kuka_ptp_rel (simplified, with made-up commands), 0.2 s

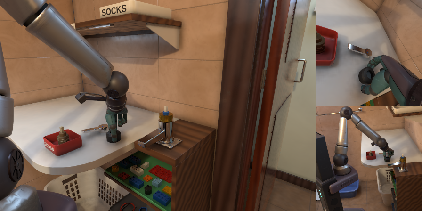R joints -20 26 -50 121 -97 -42 74, 478 -82 20, 0 0 -100, 95 30 0, 61, tips 15 9 124, 24 85 126, 7 84 126, -10 40 66, -21 39 60. Torso joints 567. Base. Camera -158 -273 327, 96 4 -29, 4 -100 -1

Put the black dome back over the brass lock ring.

PTP_REL {A1 0.12, A2 0.20, A3 0.11, A4 -0.07, A5 0.22, A6 -0.05, A7 -0.17}
GRIP(59.6)
SET_thumb({thumb_x 0.3, thumb_y 3.1, thumb_z 0.0})
SET_index({index_x 0.3, index_y -2.9, index_z 0.0})
SET_middle({middle_x 0.0, middle_y -2.6, middle_z 0.0})
